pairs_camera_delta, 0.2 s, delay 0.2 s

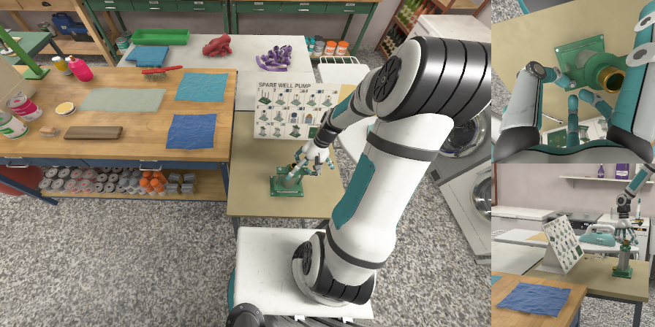R 253 18 847, -16 63 76, -35 -76 55, 21, tips 0 -22 134, 112 -36 130, 10 14 133, -10 14 132, -113 -36 129. Base. Camera 887, 0 -54 -84

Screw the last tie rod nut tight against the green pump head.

position x=+4 y=-1 z=+0 rotation rx=+0.3 ry=+27.2 rz=+42.9 grip=-4 thumb thumb_x=+0 thumb_y=+7 thumb_z=-3 index index_x=+0 index_y=+0 index_z=+0 middle middle_x=+0 middle_y=+0 middle_z=+0 ring ring_x=+1 ring_y=-1 ring_z=+0 little little_x=+0 little_y=+0 little_z=+0
